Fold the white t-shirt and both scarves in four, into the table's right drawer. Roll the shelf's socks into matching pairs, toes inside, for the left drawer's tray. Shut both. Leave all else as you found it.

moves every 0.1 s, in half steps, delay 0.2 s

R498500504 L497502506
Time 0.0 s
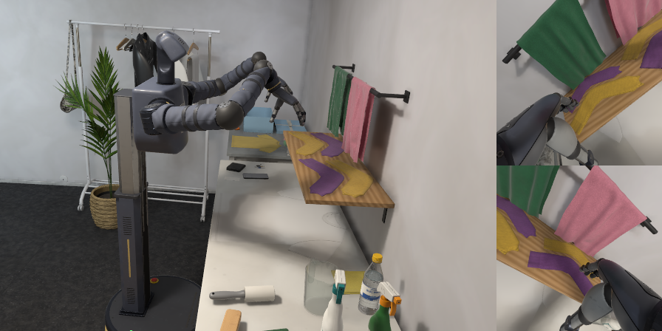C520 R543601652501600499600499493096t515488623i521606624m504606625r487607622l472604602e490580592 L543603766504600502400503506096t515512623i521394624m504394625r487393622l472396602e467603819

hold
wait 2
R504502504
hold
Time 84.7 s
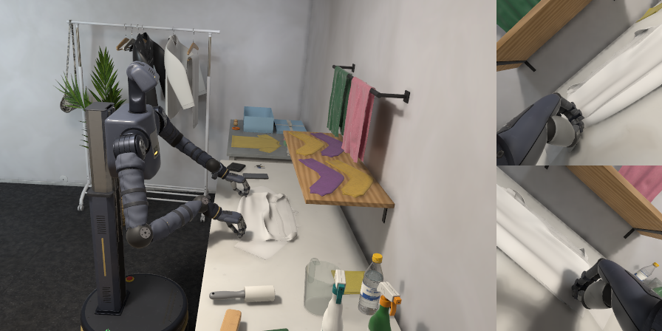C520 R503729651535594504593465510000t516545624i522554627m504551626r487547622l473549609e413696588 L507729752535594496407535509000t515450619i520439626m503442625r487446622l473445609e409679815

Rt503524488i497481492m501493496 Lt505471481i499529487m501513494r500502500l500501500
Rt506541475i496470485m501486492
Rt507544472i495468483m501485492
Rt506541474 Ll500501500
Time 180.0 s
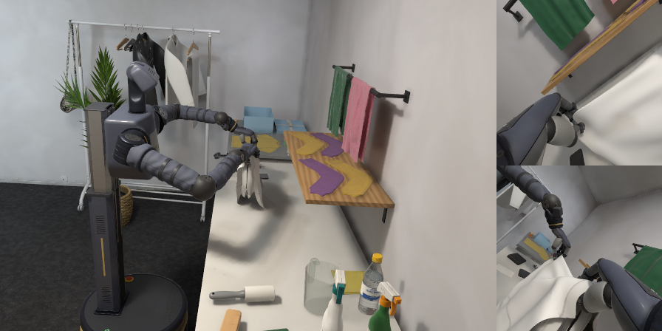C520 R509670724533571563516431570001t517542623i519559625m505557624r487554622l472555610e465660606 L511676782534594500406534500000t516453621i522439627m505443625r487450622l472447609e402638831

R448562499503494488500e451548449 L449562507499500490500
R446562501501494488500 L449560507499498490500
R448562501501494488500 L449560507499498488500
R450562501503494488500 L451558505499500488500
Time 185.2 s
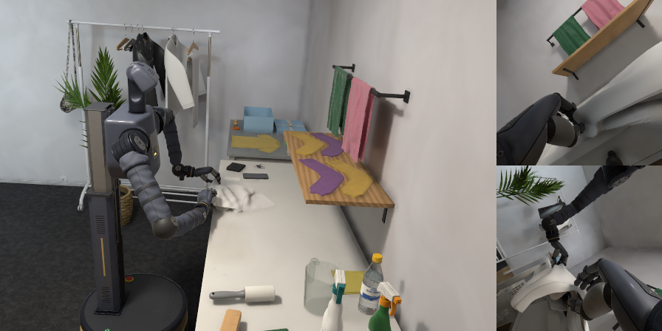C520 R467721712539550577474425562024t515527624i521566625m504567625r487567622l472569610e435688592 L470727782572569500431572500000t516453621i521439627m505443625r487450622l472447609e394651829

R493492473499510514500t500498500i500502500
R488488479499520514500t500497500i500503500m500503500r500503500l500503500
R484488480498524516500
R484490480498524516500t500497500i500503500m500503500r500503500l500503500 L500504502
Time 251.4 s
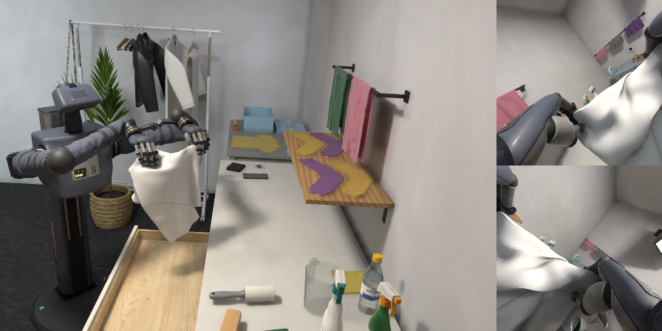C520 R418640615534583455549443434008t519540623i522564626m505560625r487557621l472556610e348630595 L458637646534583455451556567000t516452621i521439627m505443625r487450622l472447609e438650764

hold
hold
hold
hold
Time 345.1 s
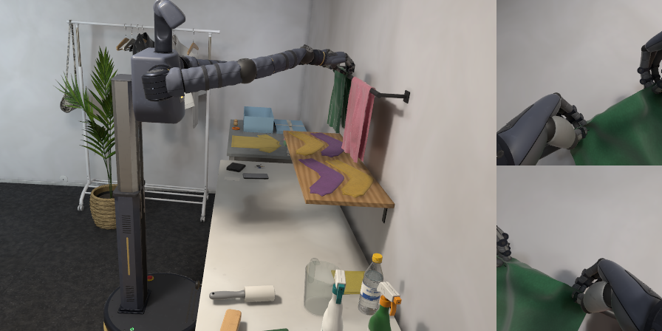C520 R611557719561572534576435500000t516541623i521554625m504558626r487559622l473557609e500555662 L609557763579556476443582500000t515462624i521447626m504445626r488444621l472447609e485578805

R511502509l500499500 Lt503474489m500510496r500502499
R509502507 Lt502477490i497515494m500509496r500501500
R509502507t501515494 L506510505t500482493i496512495m500508497r500500501
R509502507t502516493l500499500 L505510507t499488495i497510496m500506497r500499501
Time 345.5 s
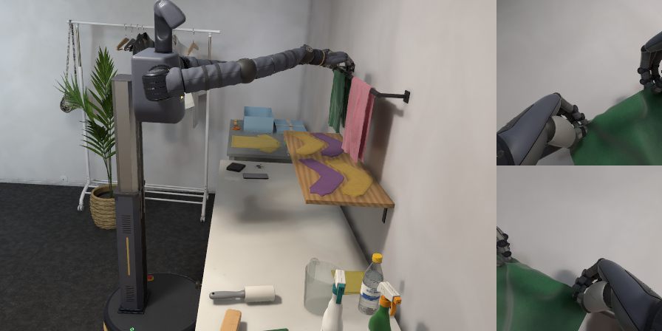C520 R611557719561572534576435500000t516542623i521554625m504558626r487558621l473555609e500555662 L609557763579556476443582500000t517460624i524447626m504447626r487446620l473448609e485578806

R509502509t502517493i499490496m501492497 L503510506t500494498i499508497m500505498l499499500
Rt502518492 Lt500495499i499507498
R509502509t502519491i499489495r501498500l500499499 L505508507
R509500509t502520491i499488495m500492496 L503508506
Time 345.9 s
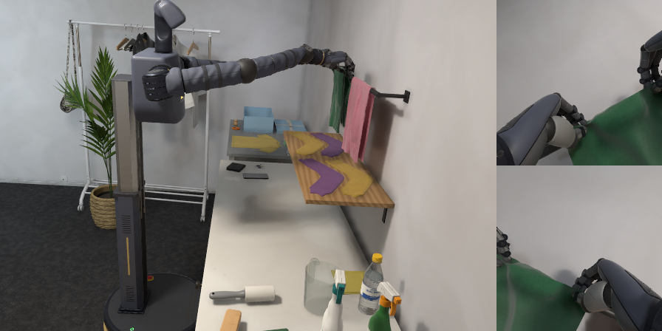C520 R610557718561572533576435500000t516542623i521554625m504557626r487557621l473555609e500554661 L609557763579556476442582500000t516461624i521447626m504446626r487445621l473447609e484578806

R509500509t502521490m500491496 L503506506
R507500509t502522490i499487495r500498499 L501504506t500493498
R507498509t503523489r500498499l499501500 L501504506
R505496507t503524488i499486494m500491496 L499502506t500492497i499507497
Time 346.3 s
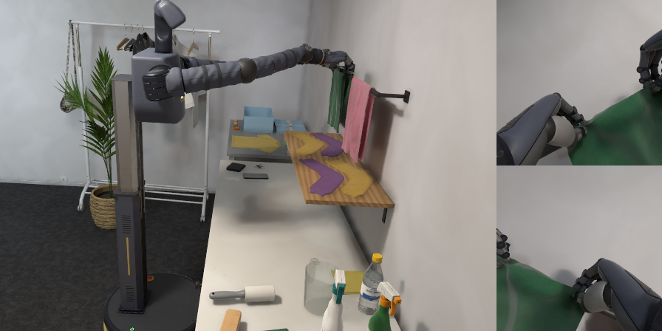C520 R610556719561572534576435500000t515542623i520555625m504556625r488556621l473554608e501554661 L608557763579556476442581500000t516461624i521447626m504448626r487445621l472447609e484578806

R503494506 L495498506t500491497i499508497m500505498
R501492506 L493496505t500490496i499509497
R497488506 L490494503t501489496
R493486505i501485494 L488492503t501487496m501505498r500501500
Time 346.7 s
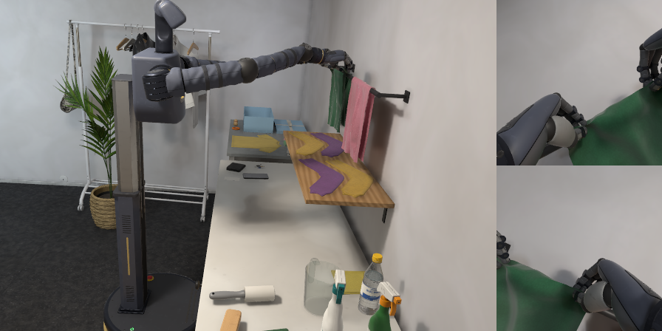C520 R609555719561572533576435500000t515542623i519555625m503556625r488554620l472555608e501553659 L607557763579556476442581500000t516461624i521447626m503448626r487445621l472447609e483578807

R491484505 L483488504t501486495i499510496m501505498
R491484505 L483488504t501484495i499511496
R495488506 L489494505t501483494i499512495m501506497r500501500
Lt501482493m501507497
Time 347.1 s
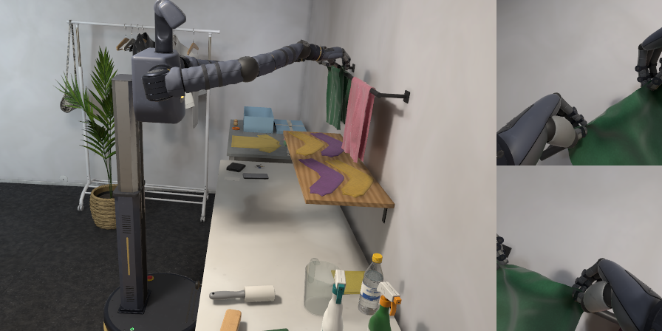C520 R606552719561572533576435500000t516543623i522554625m503556625r488554620l472555608e501552656 L603554763579556476442581500000t516461624i521448626m504448626r487446621l472447609e481578809

Lt501481493i498513495r500501500
Lt501480492i498514494m500508496r500502499
R507502507 Lt501479491
Re508494438 Lt501478491i498516494
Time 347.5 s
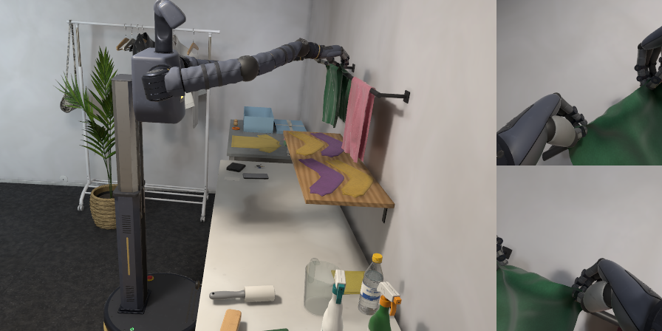C520 R605551719561572534576435500000t517543623i522554625m503556625r488554620l472555608e501551655 L602553763579556476442581500000t516460624i522447626m504449626r487447621l472447609e481579810

Lt501477490m501508495
Lt501476489i495516493m502509495
Lm502509496
Lt502475489i494515494
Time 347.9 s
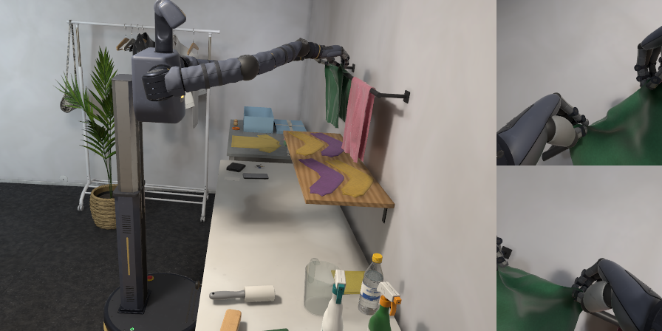C520 R605551719561572534576435500000t517543623i522554625m503556625r488554620l472555608e501550655 L602553763579556476442581500000t516460624i525450626m503449626r487448620l472447609e481578810

hold
hold
hold
hold
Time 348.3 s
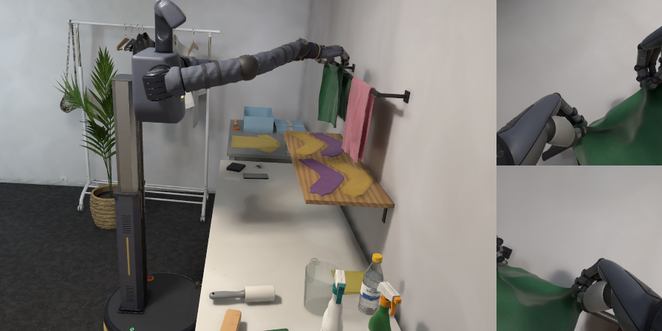C520 R605551719561572534576435500000t517543623i522554625m503556625r488554620l472555608e501550655 L603553763579556476442581500000t514460624i522449626m504449626r487448620l472447609e481578810

hold
hold
hold
hold
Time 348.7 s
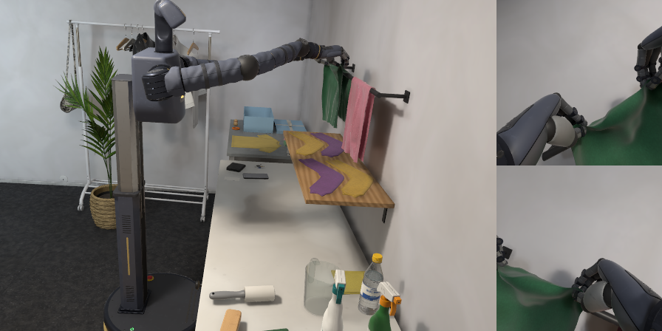C520 R605551719561572534576435500000t517543623i522554625m503556625r488554620l472555608e501550655 L602553763579556476442581500000t514460624i522449626m504449626r487448620l472447609e481578810

hold
hold
hold
hold
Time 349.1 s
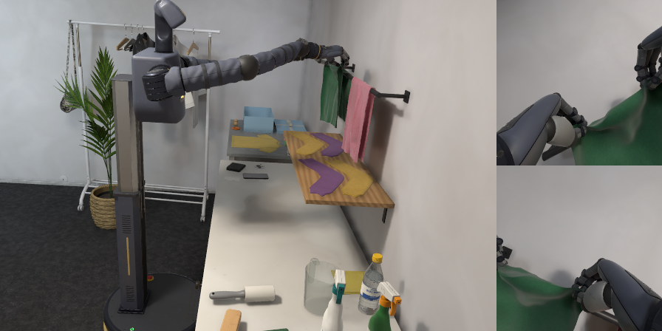C520 R605551719561572534576435500000t517543623i522554625m503556625r488554620l472555608e501550655 L602553763579556476442581500000t514460624i522449626m504449626r487448620l472447609e481578810

hold
hold
hold
hold
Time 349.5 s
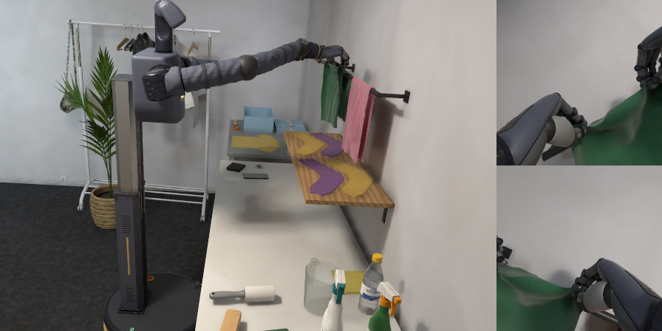C520 R605551719561572534576435500000t517543623i522554625m503556625r488554620l472555608e501550655 L602553763579556476442581500000t514460624i522449626m504449626r487448620l472447609e481578810

hold
hold
R493498505 L494496503500502504500
R480494504 L483490504497502508500
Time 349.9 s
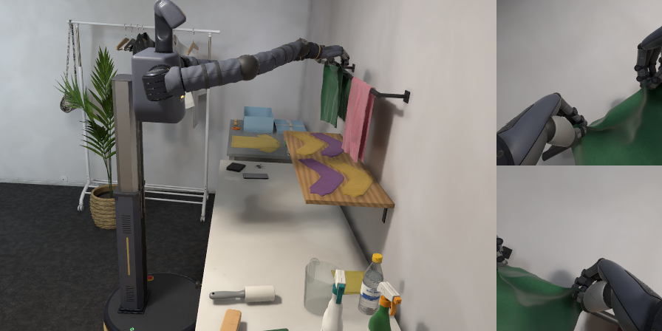C520 R605551719561572534576435500000t517543623i522554625m503556625r488554620l472555608e501550655 L602553763579556476442581500000t514460624i522449626m504449626r487448620l472447609e481578810

R474490501 L477486506499502508500
R474488501 L475488506499502508500
R474490503 L478488504499502508500e513478489
R473492505 L479490506499502510500
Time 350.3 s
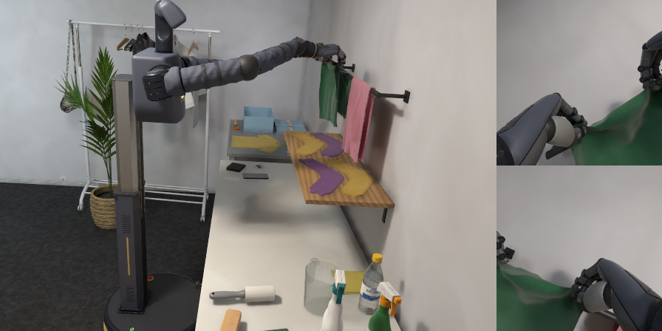C520 R600549718561572533576435500000t517543623i522554625m503556625r488554620l472555608e502549649 L598551763576560475438578500000t514460624i522449626m504449626r487448620l472447609e479576812

R476492504 L479490506499502510500
R476492504 L479490506499502510500
R476492504e497488423 L480488504499502508500
R476492504 L480488504501502508500
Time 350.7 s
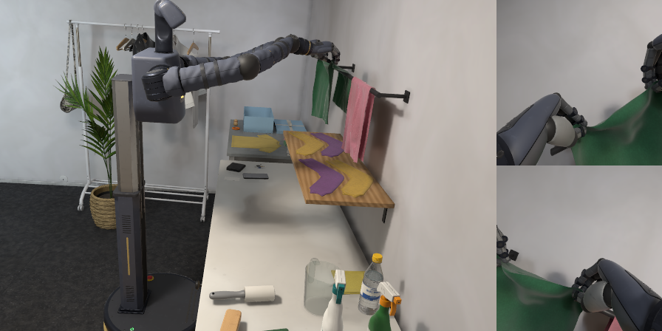C520 R593547718561572533576435500000t517543623i522554625m503555625r488554620l472555608e502548644 L593548764572565474433574500000t514460624i522449626m504449626r487448620l472447609e476573815

R486496503 L487494505
hold
hold
hold
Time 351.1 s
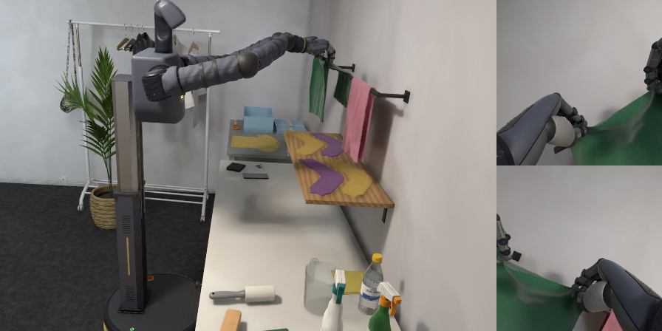C520 R589546718561572534576435500000t517543623i522554625m503555625r488554620l472555608e501546642 L589545763570567474431572500000t514460624i522449626m504449627r487448620l472447609e475571816

hold
hold
R504502504
L502504504
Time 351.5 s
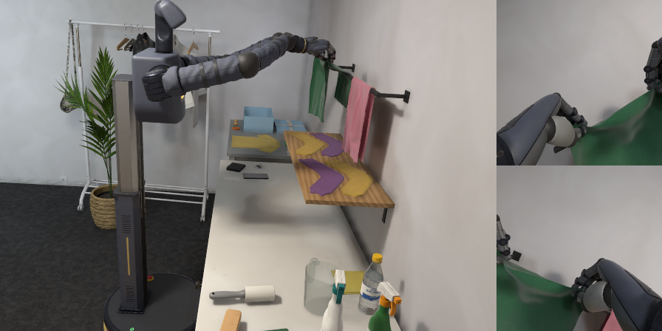C520 R590546718561572534576435500000t517543623i522554625m503555625r488554620l472555608e501546642 L590546764569567474431572500000t514460624i522449626m504449627r487448620l472447609e475571816

hold
L503506506
hold
hold
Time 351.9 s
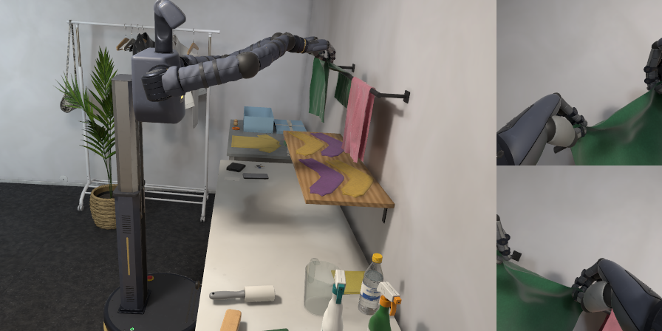C520 R590546718561572534576435500000t517543623i522554625m503555625r488554620l472555608e501546642 L590546764569567474431572500000t514460624i522449626m504449627r487448620l472447609e475571816

hold
B496500500
B485500500
B471500500
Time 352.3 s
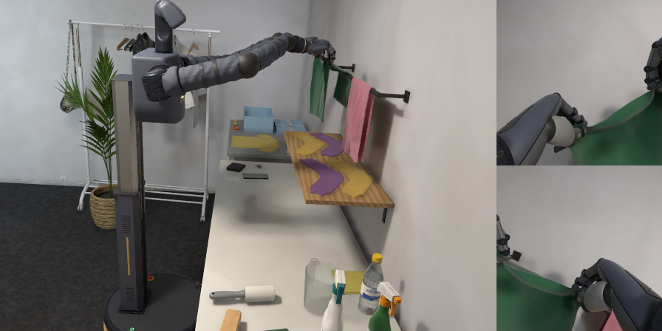C520 R590546718561572534576435500000t516544622i523555625m503553624r488554620l472555608e501546642 L590546764569567474431572500000t514460624i522449626m504449627r487448620l472447609e475571816

B459500500
R480490504 B450500500
B442500499
B438500499
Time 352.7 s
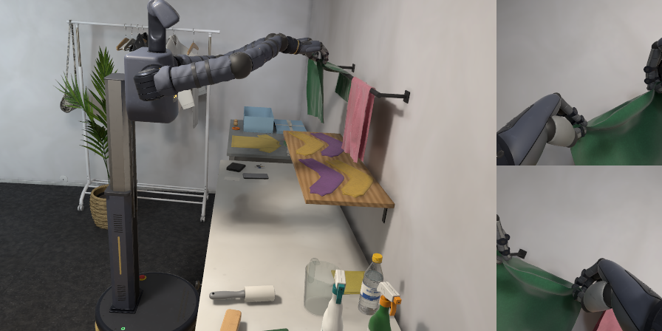C520 R576547718560572534577436500000t516544622i523555625m503553624r488554620l472555608e484546641 L576547764569568474430571500000t514460624i522449626m504449627r487448620l472447609e458571816

L483496504498500500500 B437500499
B439500500
L518512504500500502500 B445500500
L528518505 B454500500
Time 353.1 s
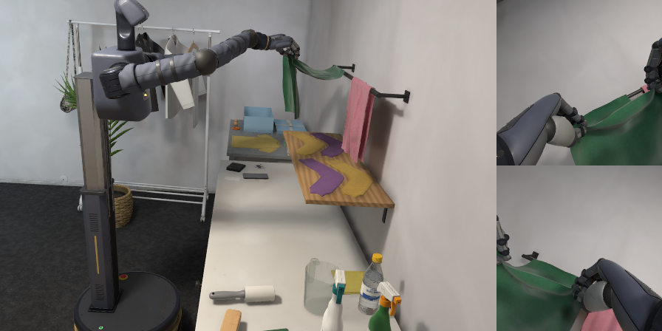C520 R543544717562571534576435500000t516544622i523555625m503553624r488554620l472555608e458546641 L543544763570566473431573500000t514460624i522449626m504449627r487448620l472447609e432571816

B465500500
B478500500
B491500500
hold
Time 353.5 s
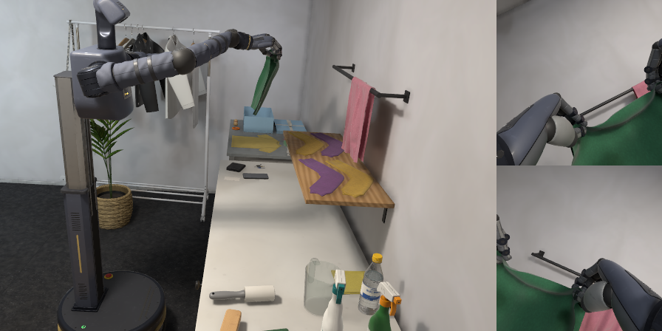C520 R530546717561572533576435500000t516544622i523555625m503553624r488554620l472555608e442546642 L530546763570567474431572500000t514460624i522449626m504449627r487448620l472447609e416571815

hold
hold
hold
hold
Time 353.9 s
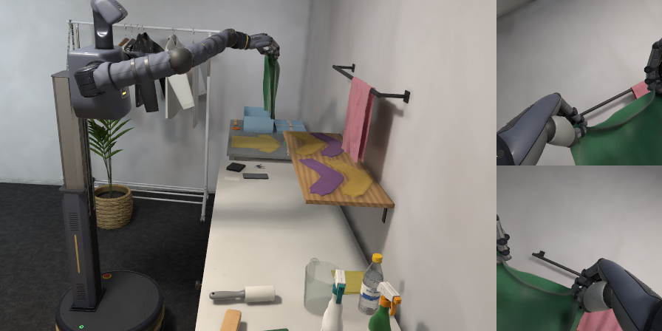C520 R531546717561572533576435500000t516544622i523555625m503553624r488554620l472555608e441546641 L531546763569567474430572500000t514460624i522449626m504449627r487448620l472447609e416571815

hold
R496498504 L495498506500500500500
hold
R508504505 L505504507500500500500
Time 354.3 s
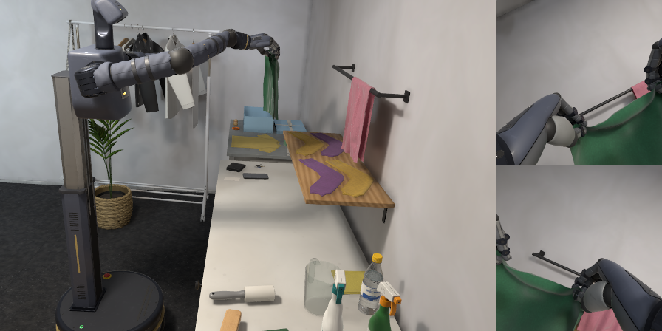C520 R529546717561572533576435500000t516544622i523555625m503553624r488554620l472555608e442546641 L529545763570567474431572500000t514460624i522449626m504449627r487448620l472447609e416571816

L506506505
hold
hold
hold
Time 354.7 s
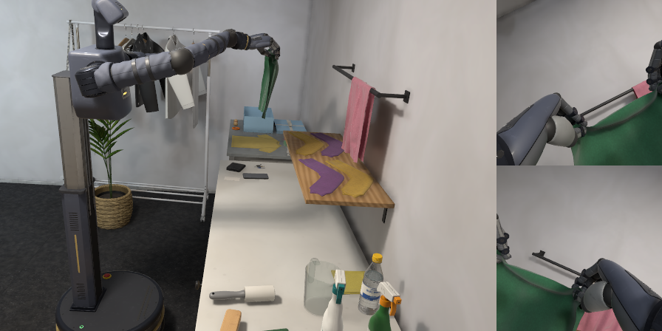C520 R530546717561572533576435500000t516544622i523555625m503553624r488554620l472555608e442546641 L530546763570566474431572499000t514460624i522449626m504449627r487448620l472447609e416571816

hold
hold
hold
hold
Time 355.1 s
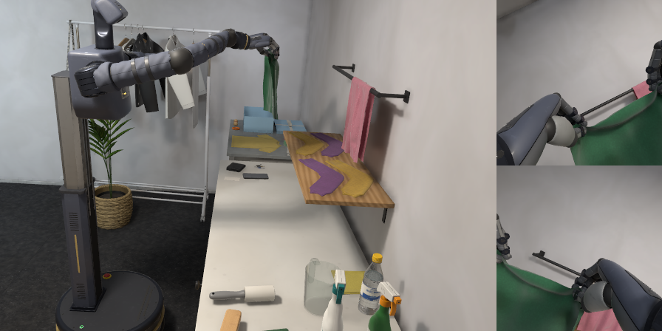C520 R530546717561572533576435500000t516544622i523555625m503553624r488554620l472555608e442546641 L530545763570566474431572499000t514460624i522449626m504449627r487448620l472447609e416571816

hold
hold
hold
hold
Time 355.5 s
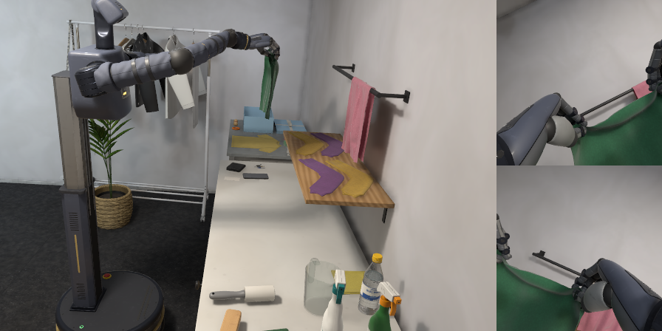C520 R530546717561572533576435500000t516544622i523555625m503553624r488554620l472555608e442546641 L530545763570566474431572499000t514460624i522449626m504449627r487448620l472447609e416571816

hold
hold
hold
hold
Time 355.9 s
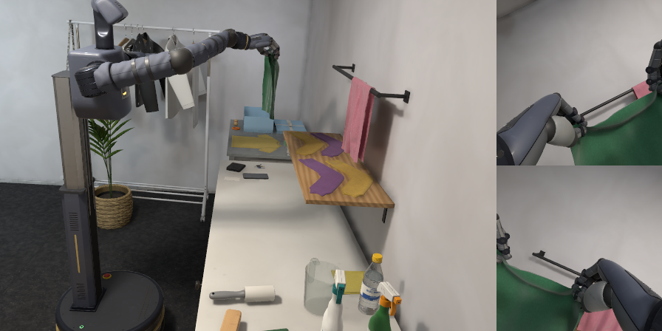C520 R530546717561572533576435500000t516544622i523555625m503553624r488554620l472555608e442546641 L530545763570566474431572499000t514460624i522449626m504449627r487448620l472447609e416571816

hold
hold
hold
hold
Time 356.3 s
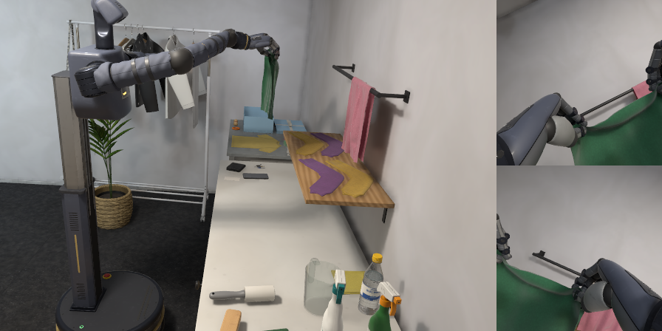C520 R530546717561572533576435500000t516544622i523555625m503553624r488554620l472555608e442546641 L530545763570566474431572499000t514460624i522449626m504449627r487448620l472447609e416571816

hold
hold
hold
hold
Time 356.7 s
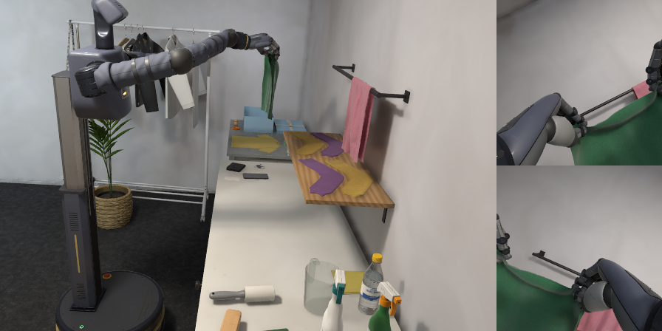C520 R530546717561572533576435500000t516544622i523555625m503553624r488554620l472555608e442546641 L530545763570566474431572499000t514460624i522449626m504449627r487448620l472447609e416571816

hold
hold
R504506504 L501508506
R504516504e500518442 L501518506e528508477
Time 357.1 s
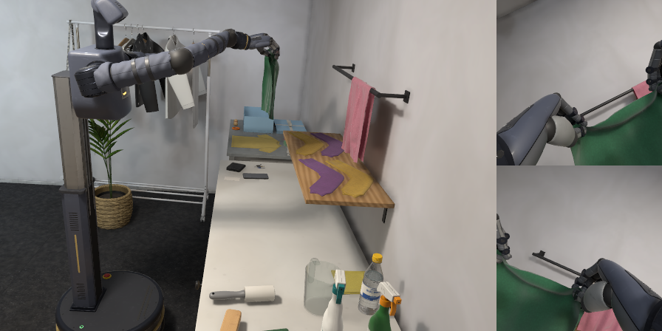C520 R530546717561572533576435500000t516544622i523555625m503553624r488554620l472555608e442546641 L530545763570566474431572499000t514460624i522449626m504449627r487448620l472447609e416571816

R504530504e500532442 L502532504e529522475
R505540507e500542442 L504544502e529532475
R505548507e500546440 L504552504e526534476
R504550504e500548440 L504552504e526536476
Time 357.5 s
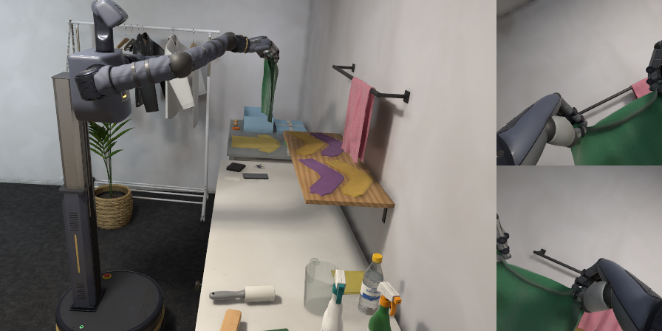C520 R530552717561572533576435500000t516544622i523555625m503553624r488554620l472555608e442551641 L530551764570566474431572499000t514460624i522449626m504449627r487448620l472447609e416577816

R504548504e500548442 L502550504e526538476
R504542504e499544444 L500544504e528536477
R504538504e499542444 L500540504e528532477
R504536504e499540444 L502540504e528530477
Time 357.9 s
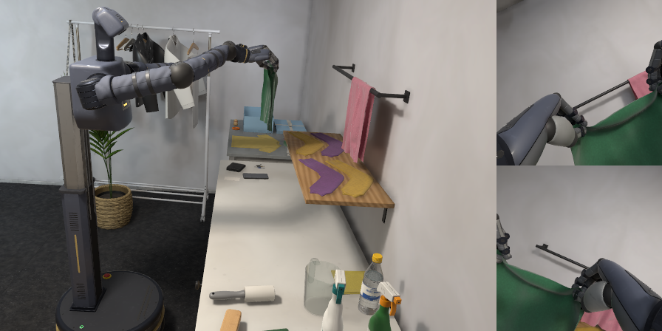C520 R530562717561572533576435500000t516544622i523555625m503553624r488554620l472555608e442561641 L530561764570566474431572499000t514460624i522449626m504449627r487448620l472447609e415586816

R504536504e499538444 L504540504e528528477
R504534504e497536443 L504538504e528526477
R504538504e497540443 L502540504e528530477
R504542504e499544446 L502542504e526534476
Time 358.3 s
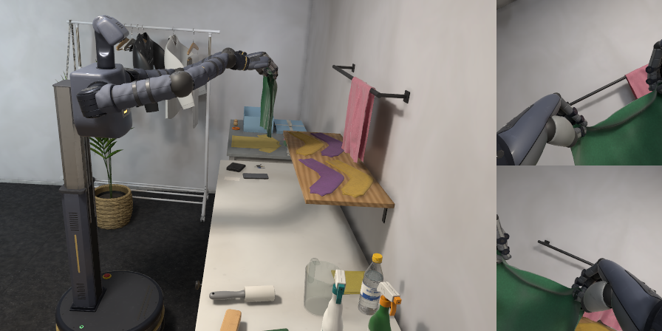C520 R530569717561572533576435500000t516544622i523555625m503553624r488554620l472555608e442569640 L530569764570566474431572499000t514460624i522449626m504449627r487448620l472447609e415594816

R504542504e499544446 L502542502e526534476
R504542504e499544446 L502544504e526534476
R502542504e499544446 L502546504e526534478
R502542504e499544446 L502546504e526534478
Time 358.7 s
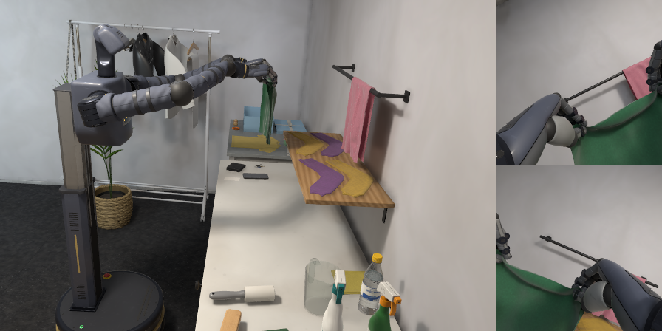C520 R530578717561572533576435500000t516544622i523555625m503553624r488554620l472555608e442577640 L530577764570566474431572499000t514460624i522449626m504449627r487448620l472447609e416602816

R504540504e499542446 L502544504e526534476
R504536504e499538448 L502538504e526530476
R504530504e497534449 L502530504e528526477
R502520504e497526449 L502520504e528516477
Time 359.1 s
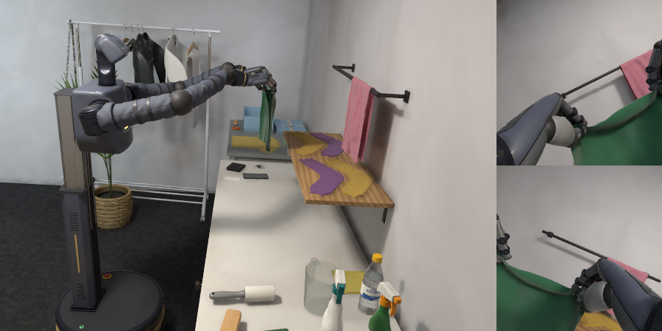C520 R530586717561572533576435500000t516544622i523555625m503553624r488554620l472555608e442586640 L530586764570566474431572499000t514460624i522449626m504449627r487448620l472447609e416611816

R502506504
L500504504
hold
hold
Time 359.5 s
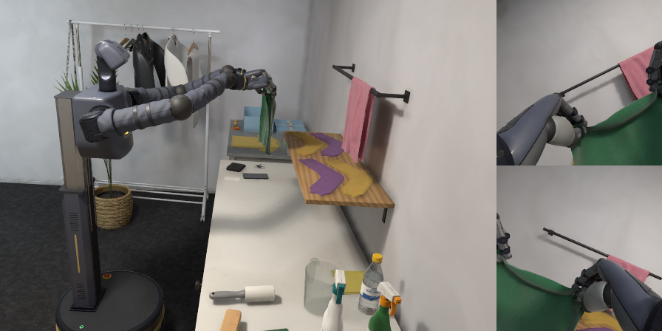C520 R530588717561572533576435500000t516544622i523555625m503553624r488554620l472555608e441588640 L530588763570566474431572499000t514460624i522449626m504449627r487448620l472447609e416614815

hold
hold
hold
hold
